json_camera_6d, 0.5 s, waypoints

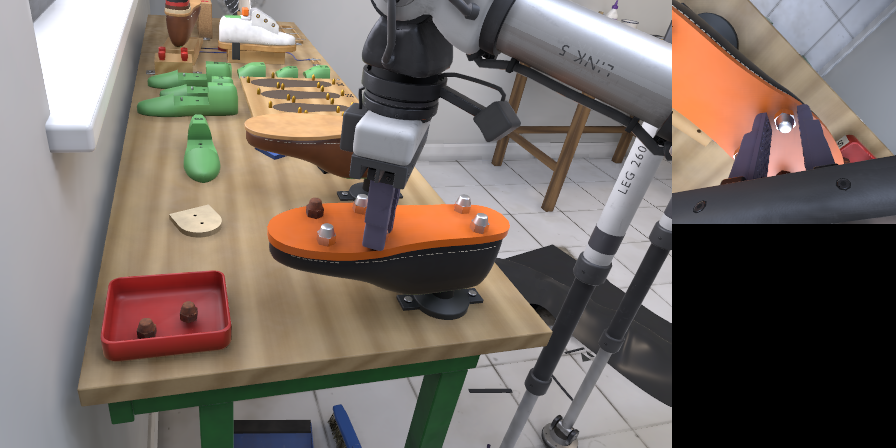R 42 3 509, -10 85 52, -30 47 -83, 25. Camera 395, 10 -84 -53
{"arm": {"position": [0.042, 0.003, 0.509], "rotation": [0.947, 0.240, -0.212, -0.305, 0.474, -0.826], "gripper": 0.025}}

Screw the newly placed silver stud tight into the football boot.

{"arm": {"position": [0.043, 0.004, 0.508], "rotation": [0.868, -0.182, 0.462, 0.486, 0.501, -0.716], "gripper": 0.025}}
